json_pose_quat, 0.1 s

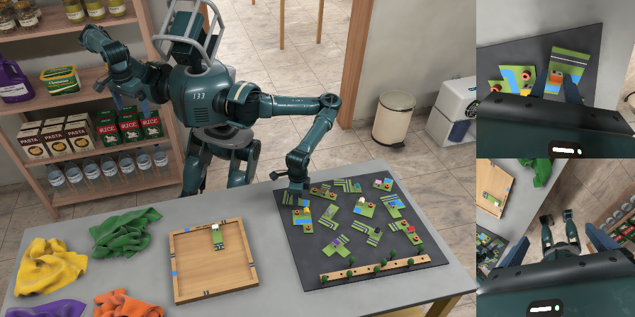R 350 -42 405, 0 0 -100, 0 -100 0, 110. L 179 488 32, 0 0 -100, -96 -27 0, 32. Base. Camera 1008 798 1090, -60 -40 -69, -49 87 -8
{"right": {"position": [0.350, -0.042, 0.405], "rotation": [0.001, -1.000, 0.000, 0.000], "gripper": 0.110}, "left": {"position": [0.179, 0.488, 0.032], "rotation": [0.001, -0.796, 0.605, 0.001], "gripper": 0.032}, "base": [0.000, 0.000, 0.000]}

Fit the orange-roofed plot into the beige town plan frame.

{"left": {"gripper": 0.000}}
